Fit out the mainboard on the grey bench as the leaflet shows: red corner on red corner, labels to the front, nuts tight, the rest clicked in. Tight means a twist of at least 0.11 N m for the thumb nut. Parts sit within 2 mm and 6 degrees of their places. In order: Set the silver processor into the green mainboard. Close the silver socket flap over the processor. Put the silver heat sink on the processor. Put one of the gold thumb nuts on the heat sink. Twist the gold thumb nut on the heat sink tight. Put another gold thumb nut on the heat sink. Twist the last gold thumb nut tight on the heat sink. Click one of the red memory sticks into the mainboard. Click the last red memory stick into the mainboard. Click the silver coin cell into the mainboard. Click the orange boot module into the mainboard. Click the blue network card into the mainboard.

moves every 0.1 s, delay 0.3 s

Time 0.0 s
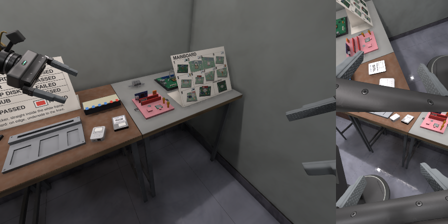C537 R553549294432566532534491593110e646513224 L418555356576560524506531405110e351538283 E502537

hold
R500499500 L500499500
R500496500e500496500 L500496500e500496500
R500492500e500492500 L500492500e500492500
R500488500e500488500 L500488500e500488500
R500484499e500484500 L500484500e500484500
R500480500e500480500 L500480500e500480500
R500477500e500478500 L500478499e500478500
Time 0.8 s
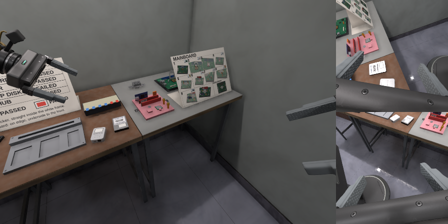C537 R553549294432566532534491593110e645512224 L418554356576560524506531405110e351538283 E502537

R500475500e499477499 L500475499e501477501
R500474500e499477499 L500474500e501476501
R500477500e500478499 L500476500e501477501
R500478500e500479500 L500478500e500478500
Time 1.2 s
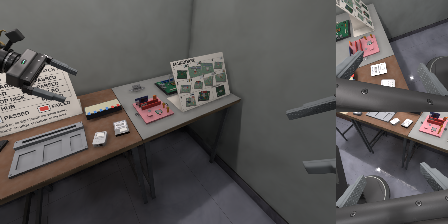C537 R553548294432566531534491593110e645512224 L418554356576560524506531405110e351537283 E502537

R500480500e500480500 L500480500e500480500
R500481500e500481500 L500481500e500481500
R500482499e501481500 L500482500e500482500
R500478499e500479500 L500478500e500478500
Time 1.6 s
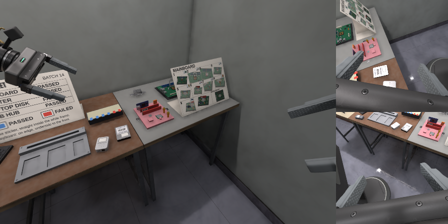C537 R553547295432566532535491593110e645512223 L418553356576560524506531405110e351537283 E502537

R500478500e500478500 L500478500e500478500
R500479500e500479500 L500479500e500479500
R500480500e500480500 L500480500e500480500
R500480500e500480500 L500480500e500480500
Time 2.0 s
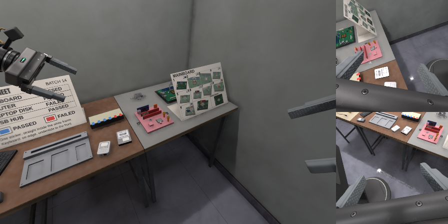C537 R553547294432566532534491593110e645512223 L418553356576560524506531405110e351537283 E502537

R500480500e500480500 L500480499e500480500
R500480500e500480500 L500480499e500480500
R500480500e500480500 L500480500e500480500
R500480500e500480500 L500480500e500480500
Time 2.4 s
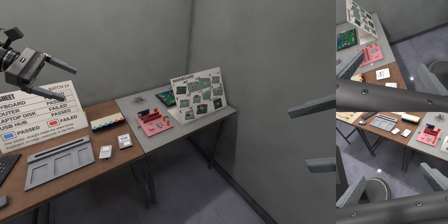C537 R553547294432566532534491593110e645512223 L418553356576560524506531405110e351537283 E502537

R500480500e500480500 L500480500e500480500
R500481500e500481500 L500480500e500480500
R500480500e500481500 L500480500e500480500
R500480500e500481500 L500480500e500481500
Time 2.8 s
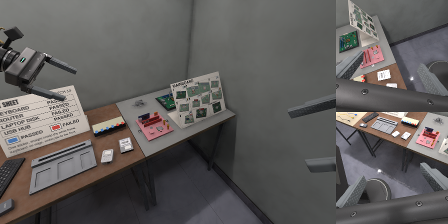C537 R553547294432566532534491593110e645512223 L418553356576560524506531405110e351537283 E502537

R500481499e500481500 L500481500e500481500
R500482499e501481500 L500482500e500481500
R500481500e501480501 L500480500e500480500
R500478500e500478500 L500478500e500478500
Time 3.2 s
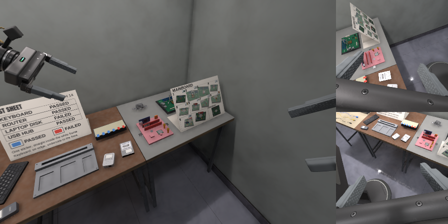C537 R553547294432566532534491593110e645512223 L418553356576560524506531405110e351537283 E502537

R500478500e500478500 L500478500e500478500
R500478500e500479500 L500479499e500479500
R500479500e500479500 L500479499e500480500
R500479500e500479500 L500479500e500479500
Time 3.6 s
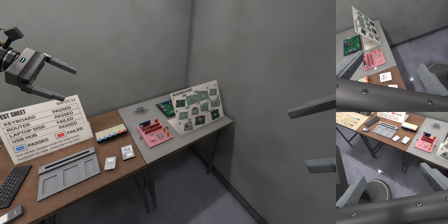C537 R553547294432566532534491593110e645512223 L418553356576560524506531405110e351537283 E502537

R500479500e500479500 L500479500e500478500
R500480500e500480500 L500480500e500479500
R500481500e500480500 L500481500e500481500
R500484500e501481501 L500483500e499482500
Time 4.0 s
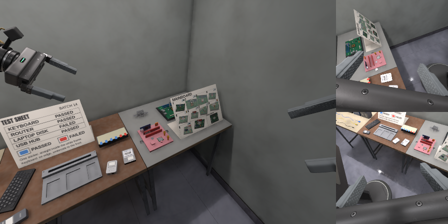C537 R553547294432566532534491593110e645512223 L418553356576560524506531405110e351537283 E502537

R500488500e502484502 L500488500e498485499
R500491500e501490501 L500492500e499490499
Re500496500 L500496500
hold
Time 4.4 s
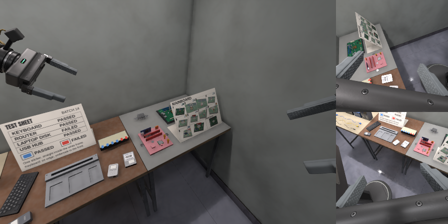C537 R553549295431566532534491593110e646512224 L418555356577560524506531405110e351538283 E502537

hold
hold
hold
R500500501500500501500
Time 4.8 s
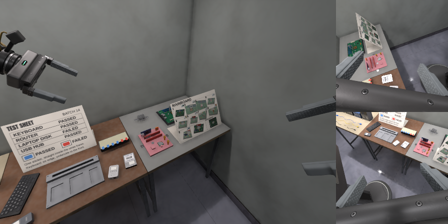C537 R553549294432566532534491593110e646513224 L418555356576560524506531405110e351538283 E502537

R500501505499501504500
R501502509499503507500
R503504514498504511500
R504507519497506514500
R505511523496508517500e513535511
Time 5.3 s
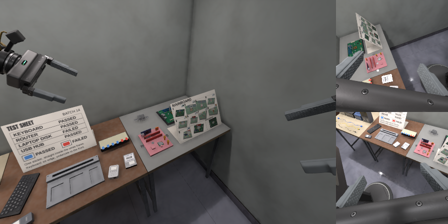C537 R553550296429562532537494593110e647515225 L418555356577560524506531405110e351538283 E502537

R506515525495509519500e513541510
R507519528494511521500
R508525530492513523500
R510533532490516524500
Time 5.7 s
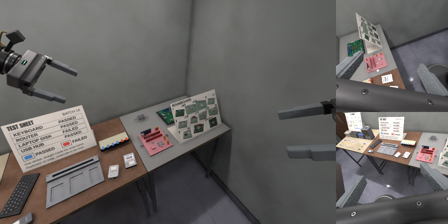C537 R555554305419546537546509589110e652530230 L418555356576560524506531405110e351538283 E502537

R511543532487518525500
R511551529485519524500e498572500
R509561525483520523500e492580496
R504569518481521522500e485579491
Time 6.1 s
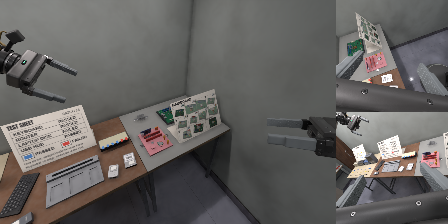C537 R559568318417524550555538574110e656555233 L418555356576560524506531405110e351538283 E502537

R500576510479521521500e480572484
R495581502477520520500e474570480
R488582493476519518500e469565477
R481583485474518516500e464560474
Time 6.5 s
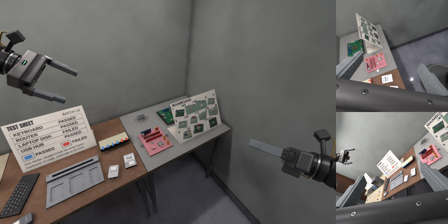C537 R561596327428514568554573542110e650588229 L418555356576560524506531405110e351538283 E502537

R475579477474516514500e461553473
R470573471475514512500e460546472
R467564467477511510500e461538473
R464556465478509509500e461532474
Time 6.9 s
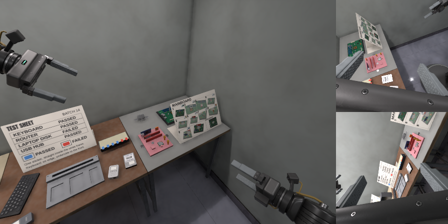C537 R554630321443525578538592499110e636613219 L418555356576560524506531405110e351538283 E502537

R465545466480507508500e464525477
R468535469483506507500e468519480
R472528473486505505500e473515483
R477520478489503504500
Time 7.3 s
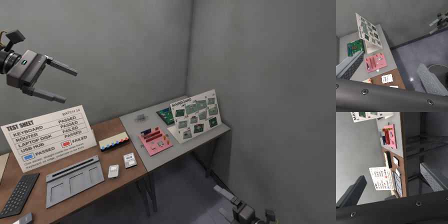C537 R540654307449542575523591465110e620627208 L418555356576560524506531405110e351538283 E502537

R483513484492502503500
R491507491496501502500
hold
hold
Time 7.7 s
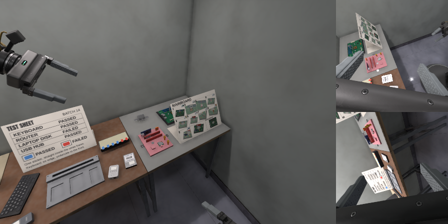C537 R530663298450550570515585449110e610632202 L418555356576560524506531405110e351538283 E502537

hold
hold
B500500498
B500500489
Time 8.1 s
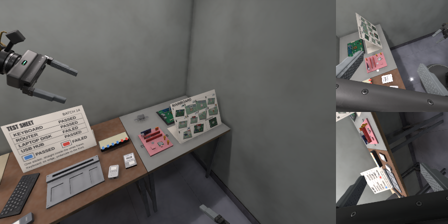C537 R529664297449551570514585448110e609632201 L418555356576560524506531405110e351538283 E502537

B500500473
L502500501 B500500456
R502500500 L504500502 B500500443
B500500435
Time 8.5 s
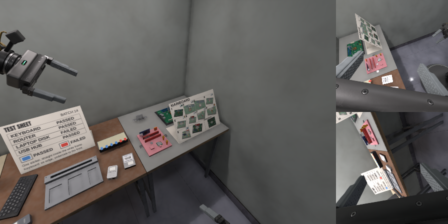C537 R529664297450551570514585449110e610632202 L418555356577559524506531405110e352538283 E502537

B500500433
L501499499 B500500437
B500500447
B500500461
